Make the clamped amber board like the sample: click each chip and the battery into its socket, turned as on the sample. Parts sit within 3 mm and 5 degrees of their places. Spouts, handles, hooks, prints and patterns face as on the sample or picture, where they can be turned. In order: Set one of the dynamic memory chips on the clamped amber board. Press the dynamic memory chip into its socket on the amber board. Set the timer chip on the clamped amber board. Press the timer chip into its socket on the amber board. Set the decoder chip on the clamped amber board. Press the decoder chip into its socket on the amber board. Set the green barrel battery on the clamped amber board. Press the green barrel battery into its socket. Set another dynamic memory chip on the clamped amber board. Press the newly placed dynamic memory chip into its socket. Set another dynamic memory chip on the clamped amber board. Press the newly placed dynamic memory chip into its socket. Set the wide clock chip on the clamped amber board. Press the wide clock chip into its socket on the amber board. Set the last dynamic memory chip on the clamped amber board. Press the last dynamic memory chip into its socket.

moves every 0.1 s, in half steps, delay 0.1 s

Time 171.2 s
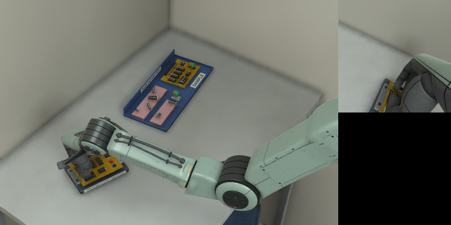C543 R441787496499600501447499585005t522538629i524572631m508552589r487548580e543738445

Rt500503500i501494500
R503500501501500502500i501494500
R501502502t500504500i500494500
R500506500t500505500
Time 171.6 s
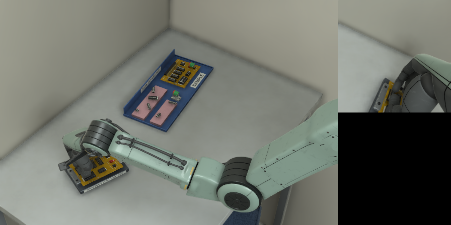C543 R442788496498600502447497585000t522541629i525565631m508552589r487548580e544738444

R500508500t500505500
R500512500t500505500
R502518499t500505500
R502524499
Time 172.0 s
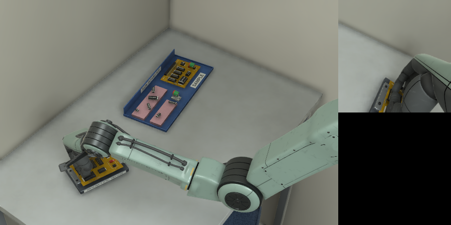C543 R442788496498600502448497585000t522546629i525562631m508552589r487548580e544738444

Rt500504500
Rt500501499i500498499m500500499r500500499
Rt501502499i501497499m500500496r500500496
hold
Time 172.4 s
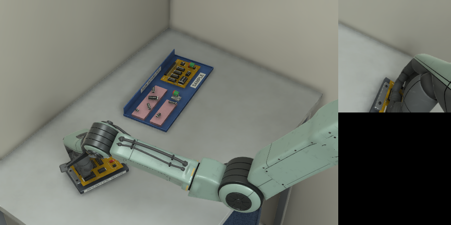C543 R442789496497600502448496585000t522547628i525562630m508552589r487548579e544738444

R501518497
R501504497t500499500i499501500m500499500r499500500
R502488499t500495501i498508501m500500502r500500502
R504476507501504502500t500492501i498512501m500500503r500500504
